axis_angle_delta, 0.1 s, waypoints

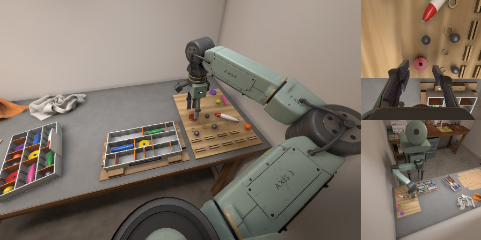R 652 -186 862, 0 0 -100, -100 -1 0, 54. Base. Head -14 46. Camera 234 -20 1262, 67 -17 -72, -24 -97 0

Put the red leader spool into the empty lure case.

position: 0.0 0.0 -2.1; rotation: 0.76 -0.07 0.65 0.5
base: 0.0 0.0 0.0
head: 0.8 -0.4
